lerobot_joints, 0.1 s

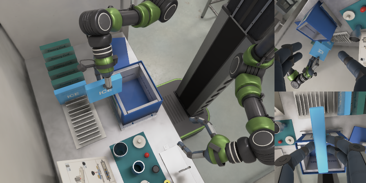R joints -19 24 93 37 -95 118, 581 22 1119, 7 1 -100, 0 -100 -1, 18, tips 0 -17 145, 12 18 147, -12 18 146. L joints 51 -9 123 45 -93 -157, 391 322 1123, 26 -78 -56, 77 52 -36, 74, tips 0 46 146, 12 -45 147, -12 -45 147. Torso joints 808. Base. Camera 692 403 1823, -26 -37 -89, -90 43 9
{"right_j1.pos": -19.2, "right_j2.pos": 24.0, "right_j3.pos": 92.6, "right_j4.pos": 36.9, "right_j5.pos": -95.5, "right_j6.pos": 118.5, "right_grip.pos": 14, "right_thumb_x.pos": 0.0, "right_thumb_y.pos": -17.5, "right_thumb_z.pos": 144.6, "right_index_x.pos": 11.5, "right_index_y.pos": 17.9, "right_index_z.pos": 146.6, "right_middle_x.pos": -11.5, "right_middle_y.pos": 18.0, "right_middle_z.pos": 146.4, "left_j1.pos": 50.8, "left_j2.pos": -9.0, "left_j3.pos": 122.5, "left_j4.pos": 45.3, "left_j5.pos": -92.7, "left_j6.pos": -157.0, "left_grip.pos": 59, "left_thumb_x.pos": 0.0, "left_thumb_y.pos": 46.3, "left_thumb_z.pos": 145.6, "left_index_x.pos": 11.5, "left_index_y.pos": -45.2, "left_index_z.pos": 146.8, "left_middle_x.pos": -11.5, "left_middle_y.pos": -44.9, "left_middle_z.pos": 146.7, "t1.pos": 807.6, "forward.pos": 0.0, "left.pos": 0.0, "turn_left.pos": 0.0}

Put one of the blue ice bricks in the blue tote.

{"right_j1.pos": -25.1, "right_j2.pos": 17.9, "right_j3.pos": 101.8, "right_j4.pos": 35.0, "right_j5.pos": -94.9, "right_j6.pos": 124.7, "right_grip.pos": 3, "right_thumb_x.pos": 0.0, "right_thumb_y.pos": -0.5, "right_thumb_z.pos": 137.6, "right_index_x.pos": 11.5, "right_index_y.pos": 2.2, "right_index_z.pos": 140.9, "right_middle_x.pos": -11.5, "right_middle_y.pos": 3.3, "right_middle_z.pos": 140.6, "left_j1.pos": 50.8, "left_j2.pos": -9.0, "left_j3.pos": 122.5, "left_j4.pos": 45.3, "left_j5.pos": -92.7, "left_j6.pos": -157.0, "left_grip.pos": 59, "left_thumb_x.pos": 0.0, "left_thumb_y.pos": 46.5, "left_thumb_z.pos": 145.6, "left_index_x.pos": 11.5, "left_index_y.pos": -45.1, "left_index_z.pos": 146.8, "left_middle_x.pos": -11.5, "left_middle_y.pos": -45.0, "left_middle_z.pos": 146.5, "t1.pos": 807.7, "forward.pos": 0.0, "left.pos": 0.0, "turn_left.pos": 0.0}
